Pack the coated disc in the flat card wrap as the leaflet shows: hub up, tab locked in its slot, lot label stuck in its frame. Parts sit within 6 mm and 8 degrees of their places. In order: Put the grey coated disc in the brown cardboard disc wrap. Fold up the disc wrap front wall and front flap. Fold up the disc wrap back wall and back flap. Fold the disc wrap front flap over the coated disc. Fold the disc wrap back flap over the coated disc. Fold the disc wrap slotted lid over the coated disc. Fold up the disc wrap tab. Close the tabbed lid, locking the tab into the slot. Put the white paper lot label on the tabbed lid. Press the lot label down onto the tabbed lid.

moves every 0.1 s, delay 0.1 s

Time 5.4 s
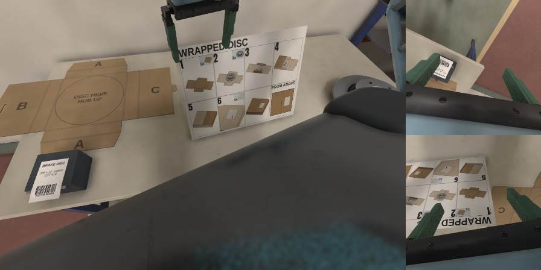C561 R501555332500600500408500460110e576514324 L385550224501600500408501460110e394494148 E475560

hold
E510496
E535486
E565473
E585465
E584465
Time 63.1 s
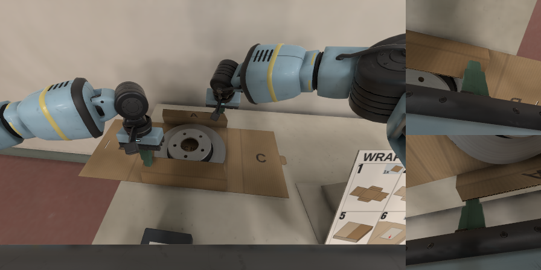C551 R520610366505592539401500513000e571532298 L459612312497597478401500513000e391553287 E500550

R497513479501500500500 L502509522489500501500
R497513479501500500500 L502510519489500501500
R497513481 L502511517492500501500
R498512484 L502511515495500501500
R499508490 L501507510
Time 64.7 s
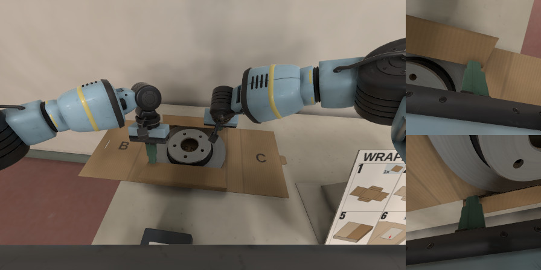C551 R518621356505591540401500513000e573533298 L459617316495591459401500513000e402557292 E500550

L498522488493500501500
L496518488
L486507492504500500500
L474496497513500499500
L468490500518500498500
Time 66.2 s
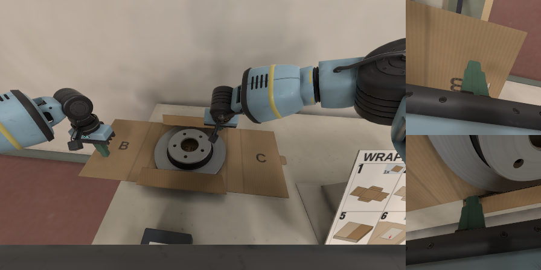C551 R518621356505591541401500513000e573533298 L411624329499600491401500513000e372553270 E500550

L453505523505500500500
L462511519504500500500
L472516514504500500500
L486518508
L496518502
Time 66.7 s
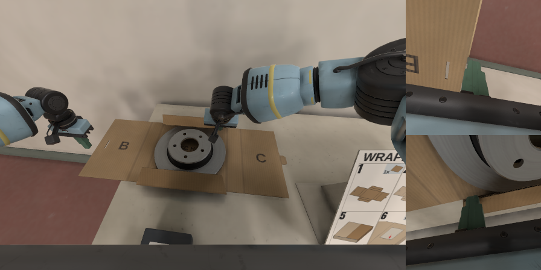C551 R518621356505591541401500513000e573533298 L389628341500600499401501513000e372555269 E500550

L501515500
L500511500
L500506501
hold
hold
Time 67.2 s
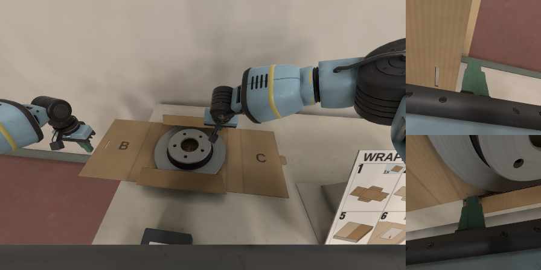C551 R518621356505591541401500513000e573533298 L388635342500600500401500513000e373558270 E500550

hold
L504502499
L509503498
L510503498
L509500499
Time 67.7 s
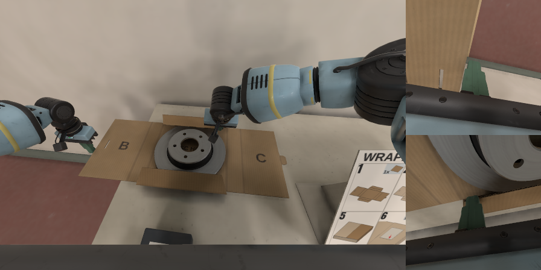C551 R518621356505591541401500513000e573533298 L390636341500600500401500513000e373558270 E500550

L505496500
L505491500
L505486500501500499500
L506482500502500499500e495491496
L507479500503500498500e493488493
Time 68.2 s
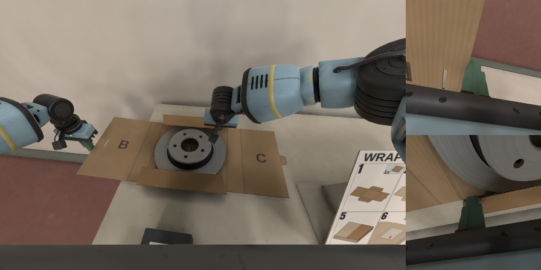C551 R518621356505591541401500513000e573533298 L392632341500600501401499512000e372557269 E500550

L508476500505500496500
L510474500506500494500
L512471501506500492500
L515468500506500490500
L520465500506500488500
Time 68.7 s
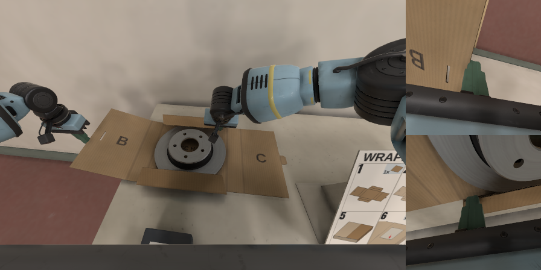C551 R518621356505591541401500513000e573533298 L394619341507599510401505512000e367552263 E500550

L527464500503500485500
L535465499500500483500
L545469499499500481500e500495501
L551475498499500479500e501498502
L548486497498500477500e502505503
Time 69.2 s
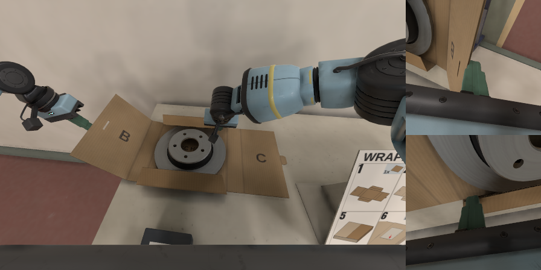C551 R518621356505591541401500513000e573533298 L411599339536592513407535511000e365548260 E500550

L542497497497500476500
L534515497497500475500
L528530497498500476500
L520540498498500481500
L517542498499500486500
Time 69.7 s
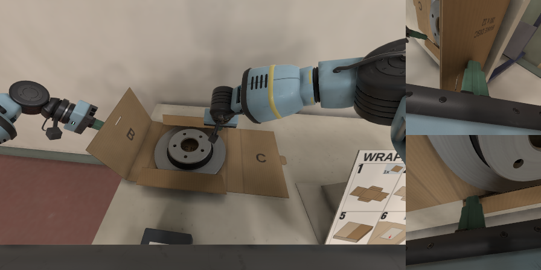C551 R518621356505591541401500513000e573533298 L430605337571570509430571508000e366556260 E500550

L517534498
L517521498500500500500e505507505
L521504498501500506500e503495507
L524491498501500509500e502488508
L526486498501500511500
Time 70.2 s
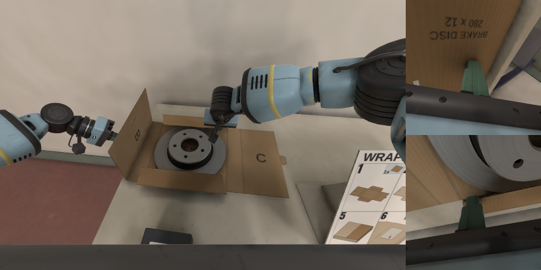C551 R518621356505591541401500513000e573533298 L440616336574567509433573508000e369563262 E500550

L527486498501500513500
L529488498502500513500
L530491498502500512500
L531495498501500511500
L531499498501500511500
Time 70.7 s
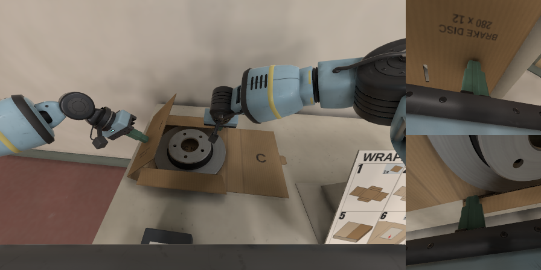C551 R518621356505591541401500513000e573533298 L454610334557582511418556510000e372556269 E500550

L532502498501500510500e519491523
L534504497501500508500
L533506497500500505500
L531509497500500503500
L527512497
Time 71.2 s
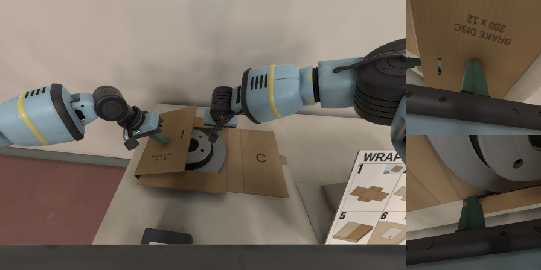C551 R518621356505591541401500513000e573533298 L470612332544589512410543511000e383553281 E500550

L522513498
L515514499
L509513500
L504509500
hold
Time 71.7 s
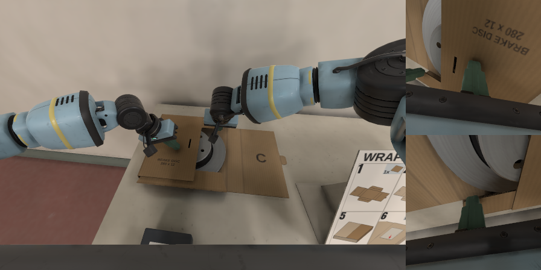C551 R518621356505591541401500513000e573533298 L479618331543589512410542511000e390557285 E500550

hold
Re495495500
Re490486499
Re484482499
Re482481498
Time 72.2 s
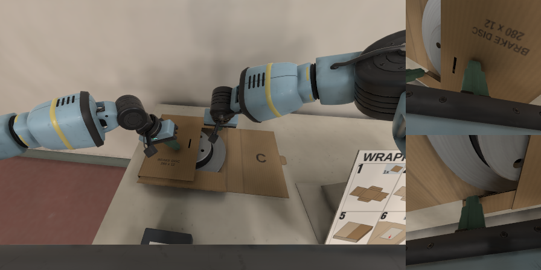C551 R518621356505591541401500513000e571530298 L479618331543589512410542511000e390557285 E500550

Re480481497
R500501500e478481496
Re481485496
hold
R500501501
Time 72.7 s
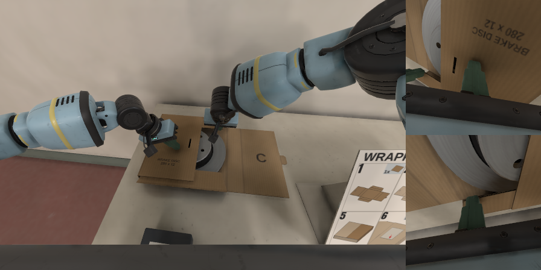C551 R518621356505591541401500513000e561521296 L479618331543589512410542511000e390557286 E500550

hold
hold
R502486500499500500540e513498500
R507474497498500500540e528495499 L500503500
R523481489494500501540e546502498
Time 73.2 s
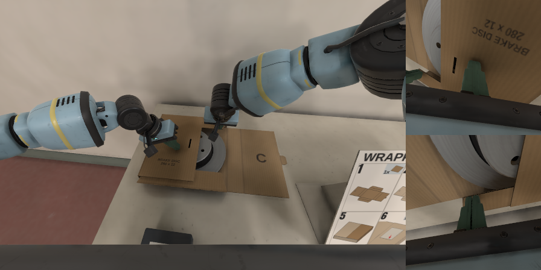C551 R519617356505592540401500513008e562520296 L479618331544589512410542511000e390557285 E500550

R538497480489499502540e561514496
R547507476486499503540e563521493
R549510475486499503526e559522488
R549512474485499503500e552520485
R549511474485500503500e544514483
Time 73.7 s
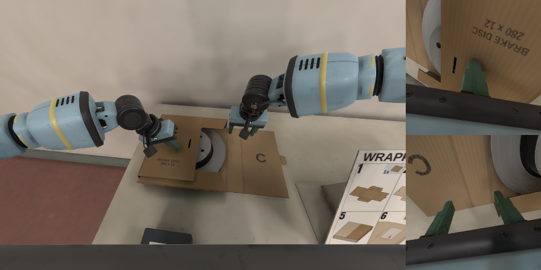C551 R537616345501597522401498512070e592527292 L479618331544589512410542511000e390557285 E500550

R548512474485500503500e538510482
R548510475486499503500e534508481
R549510474485499502500
R547511475486500502500
R535518481489500502500
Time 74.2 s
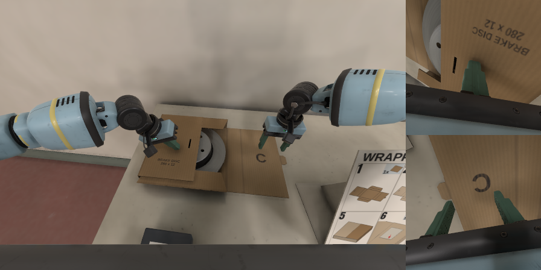C551 R566622329494600492401495512070e613533282 L479618331544589512410543511000e390557285 E500550

R522520489493500501500
R511514495496500500500
hold
R500500500
hold
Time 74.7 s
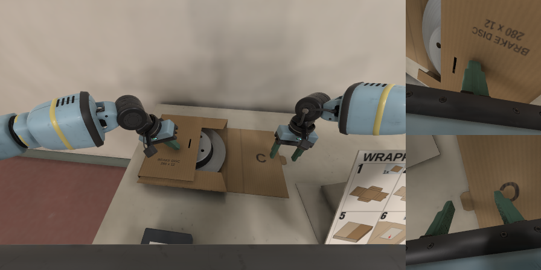C551 R575629325492598483401494512070e618538278 L479618331544589512410543511000e390557285 E500550

R500502501
R500509502
R500515503
R500515503
R500512501
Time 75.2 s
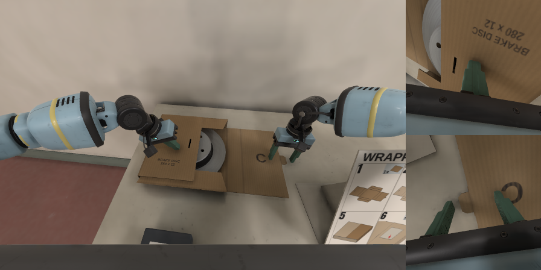C551 R575633325493598483401495512070e617540279 L479618331544589512410543511000e390557285 E500550

hold
R500505500
hold
hold
R497503500
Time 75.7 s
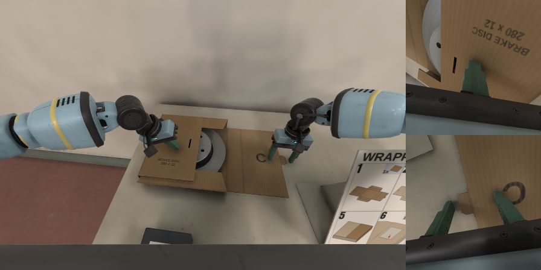C551 R575634326494598483401496512070e616541280 L479618331544589513410543511000e390557286 E500550

R493502500500500502500
R490502500
R490502500500499501500
R492499500499499497500
R494497500499500493500
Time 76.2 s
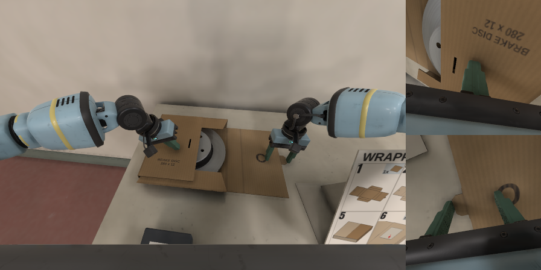C551 R572634326495598483401497512070e614541281 L479618331544589512410542511000e390557285 E500550

R492496500499500492500
R489496501499500493500
R487497501500500496500
R485498501
R483500501500499505500
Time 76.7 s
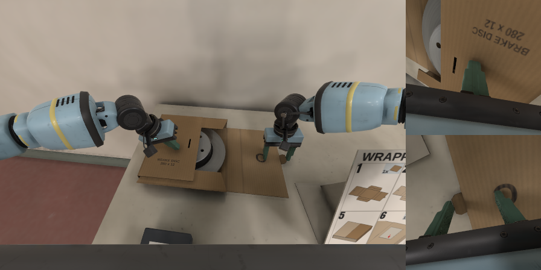C551 R570632326510598482402512513072e608538286 L478618331543589512410542511000e389557286 E500550

R482503501500499508500
R484509501500499510500
R490513500500499510500
R498511500500500507500
hold
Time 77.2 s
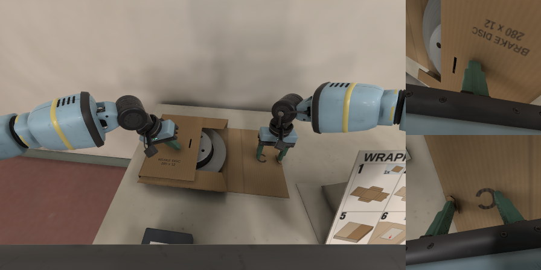C551 R564633326499598482401502512070e608540286 L479618331544589512410543511000e390557285 E500550

hold
R500500500
hold
hold
R500501499
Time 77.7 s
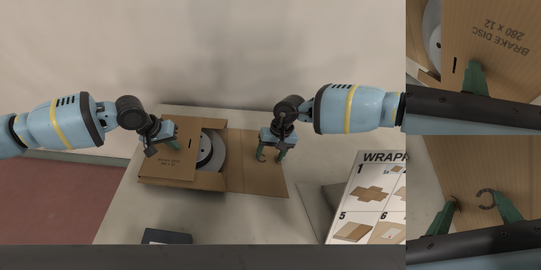C551 R563633327497598483401499512070e609541285 L479618331544589512410543511000e390557285 E500550

R500502499
hold
hold
hold
R504492506501500500460
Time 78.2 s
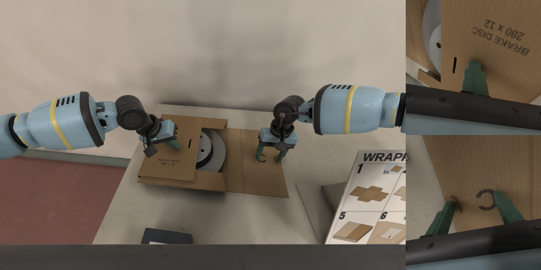C551 R563633326497598483401499512070e609541285 L479618331544589512410543511000e390557285 E500550

R508484514502500499460
R515484528503500499460
R521490539505500499460
R529494540507500499468
R533497532509500499500e504499498
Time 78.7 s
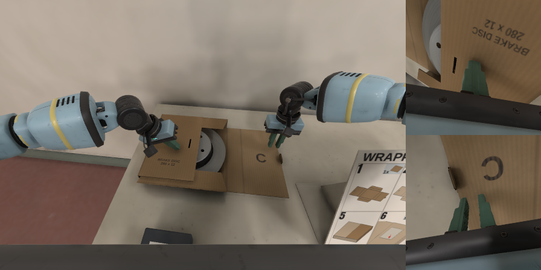C551 R571627340499599489401500512011e608539286 L479618331544589512410543511000e390557285 E500550

R530507517508500499500
R522516505507500499500
R512518500
R505516500
R500513500
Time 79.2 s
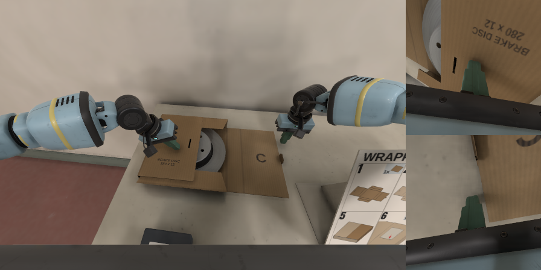C551 R583632345500600500401500512000e612541283 L479618331544589512410542511000e390557285 E500550

R499510500
R500506500
hold
hold
R496504500
R492504500
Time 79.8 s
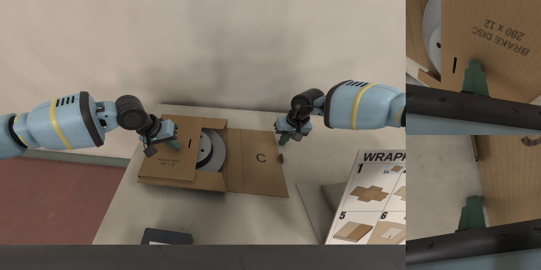C551 R583635346500600500401500512000e611543284 L479618331544589512410543511000e390557285 E500550

R489504500
R487504501
R490500500
R493495500
R495489500
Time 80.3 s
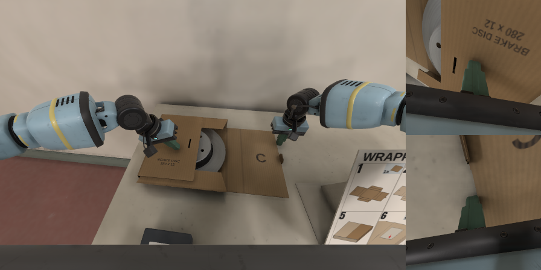C551 R580635346501600500401501512000e609543285 L479618331544589512410543511000e390557285 E500550

R494484500
R493480500500500503500
R492477500500500504500
R489474501501500507500
R485470501501500510500e509488492
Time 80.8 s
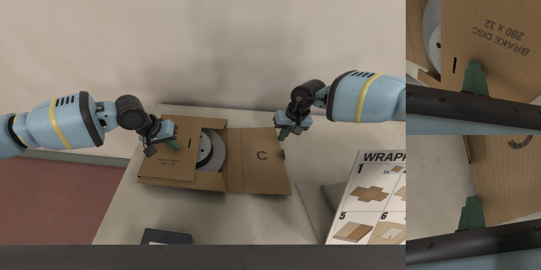C551 R579626346499600500401499513000e611539283 L479618331544589512410542511000e389557285 E500550

R479468502501501514500e509489492
R472468502501503517500
R465472503500506519500
R460477503499509520500
R460485504498511520500
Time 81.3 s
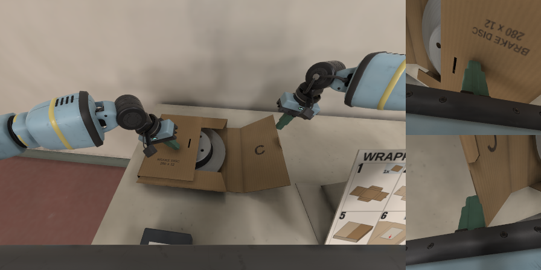C551 R569609347476597503405475518000e616535279 L478618331543589512410542511000e389557285 E500550

R461493505496512520500
R465507506494513520500
R471520507493514518500
R482517506495510511500
hold
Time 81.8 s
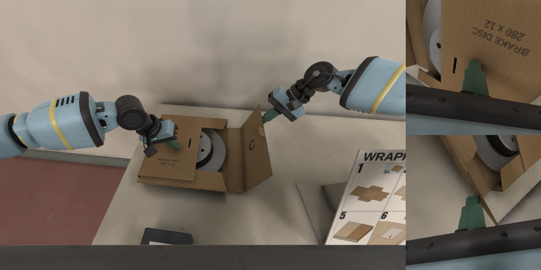C551 R552607349445583506425447540000e616542280 L479618331544589512410543511000e390557285 E500550

hold
hold
R500501500500500501500
Re499497501
R499501500e497489502
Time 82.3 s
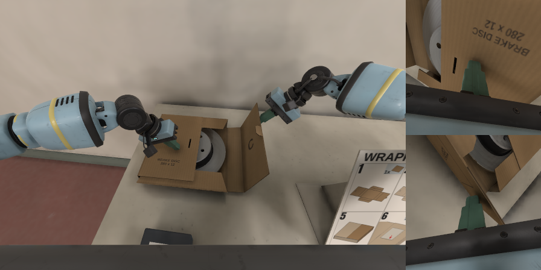C551 R551608350442581507429445543000e616544280 L479618331544589512410543511000e390557285 E500550

R498500500e495485504
Re495484503
Re493484505
Re493484504
Re493484503
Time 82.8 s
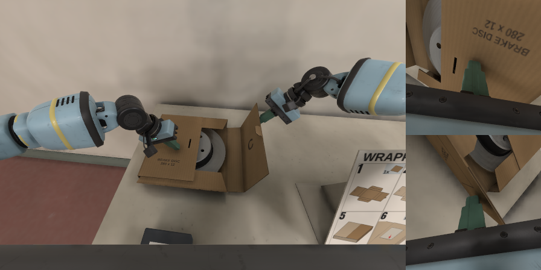C551 R551608350442581507429445543000e614536281 L479618331544589512410543511000e390557285 E500550

Re491483504
Re490485505
hold
hold
R499502501
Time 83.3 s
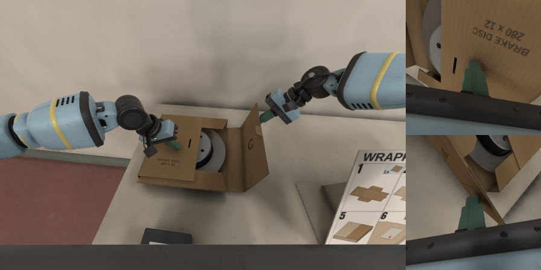C551 R551608350442581507429445543000e610529283 L479618331544589512410543511000e390557285 E500550

R494513502498503505500e503519501
R489524503496506509500e505536501
R490530502497505508500e503539502
R490525502e499529502
R486510502500501499500e495511504
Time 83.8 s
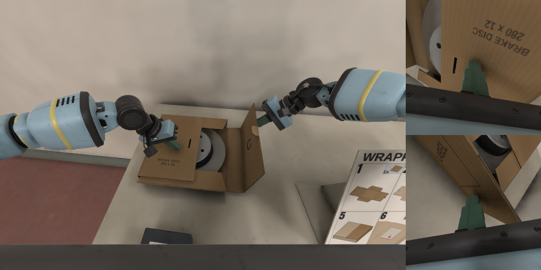C551 R547616351435575508437440549000e611540284 L479618331544589512410542511000e389557285 E500550

R480491502501500495500
R476483503504497491500
R473483503506495489500
R471486503508495489500
R470489503509494489500
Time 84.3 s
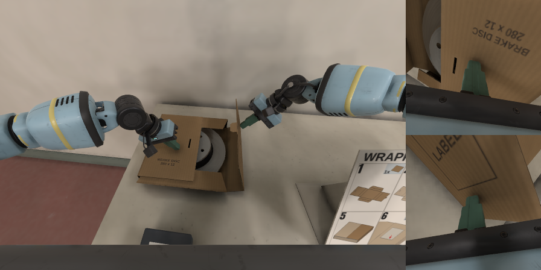C551 R537613352443582510429445544000e605535287 L479618331544589512410543511000e390557285 E500550

R469493503510493489500e471481511
R468496503510493490500e471486510
R467499503510492491500e473491508
R469501503510492492500e473494508
R480501502507495495500e482496505
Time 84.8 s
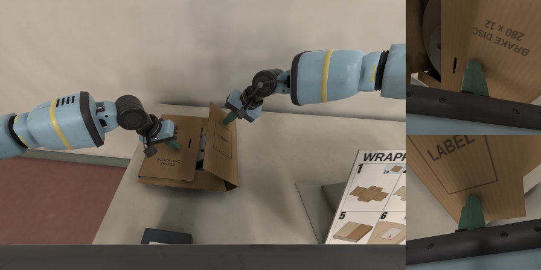C551 R521610354458589519415454525000e591527293 L479618331544589512410543511000e390557285 E500550

hold
hold
R500501501
R501502501
R509503500499499501500
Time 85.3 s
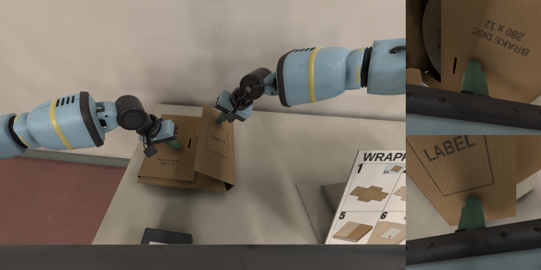C551 R516610355461589523412457519000e586525294 L479618331544589512410543511000e390557285 E500550

R518505499499498502500
R522506498499498502500
R522507498500497501500
R521508499501497501500
R520510499502497501500
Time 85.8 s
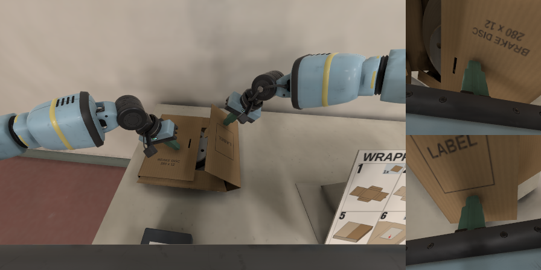C551 R524612354458588520413454516000e594529292 L479618331544589512410543511000e390557285 E500550

R518510499502497501500
R515510498502498501500
R503506500502499500500
R490502501502500498500
R483500502501500497500
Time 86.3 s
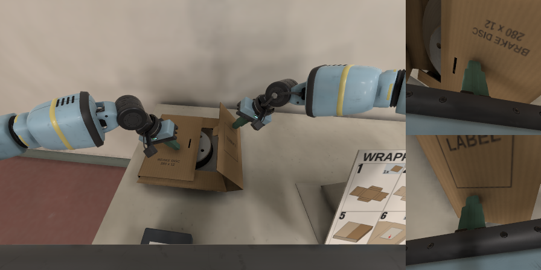C551 R531615353455586522413452511000e601533289 L479618331544589512410543511000e389557285 E500550

R482501502500500496500
R484502502e479493508
R484502502500500498500e481495507
R484503502500500498500
R483503502499500498500
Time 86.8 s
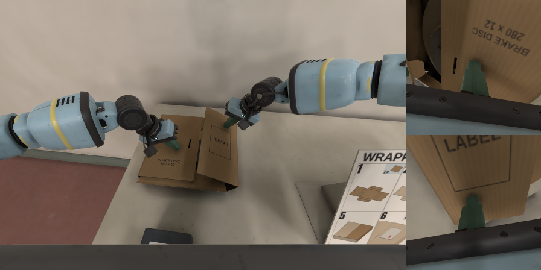C551 R523616354459588523411456510000e592529293 L479618331544589512410543511000e390557285 E500550

R479499502
R474495502
R472493503
R472494503
R473496503
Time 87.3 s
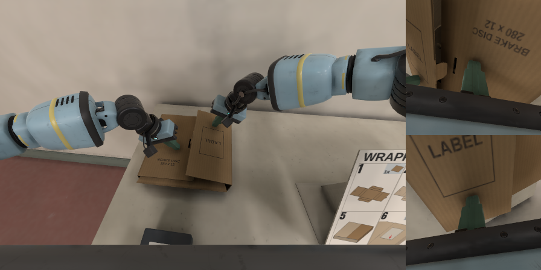C551 R511614355461589522410458511000e582529296 L479618331544589512410543511000e390557285 E500550

R474498503
R477500503
R481502502e482501502
R489502502
hold
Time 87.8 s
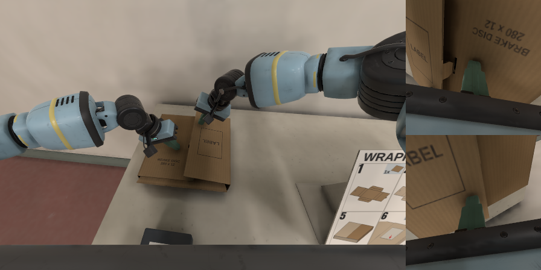C551 R499613357461589522410458511000e571530298 L479618331544589512410543511000e390557285 E500550

hold
hold
hold
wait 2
R500500501
hold
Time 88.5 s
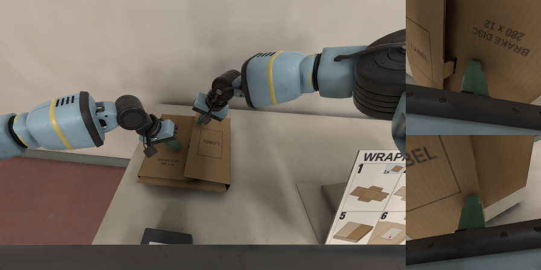C551 R497613357461589522410458511000e570530298 L479618331544589512410543511000e390557285 E500550

hold
R500501501
hold
R498503501
R497504501
R497503500
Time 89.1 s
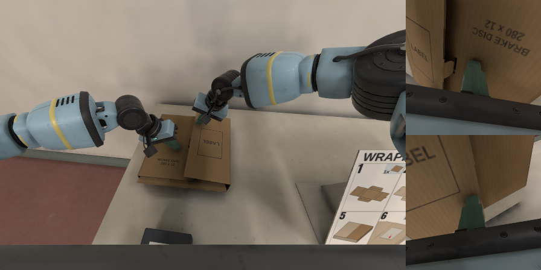C551 R497614357461589522410458511000e570531298 L479618331544589512410543511000e390557285 E500550

hold
hold
hold
R499504501
R499506501
hold
